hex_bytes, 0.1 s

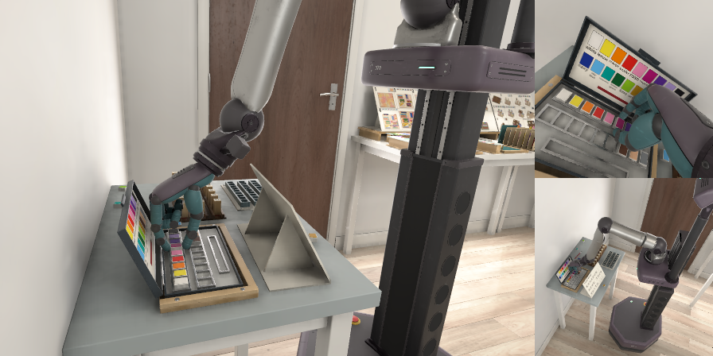R -140 271 515, 2 99 -11, -96 -1 -30, 8, tips 15 30 124, 15 62 126, 6 44 72, -10 40 64, -22 39 58. Base. Camera 300, 2 28 96, 100 -5 0

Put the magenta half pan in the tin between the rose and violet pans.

800800800800800800DDF800800800800800800800800800800800800800800800800800800
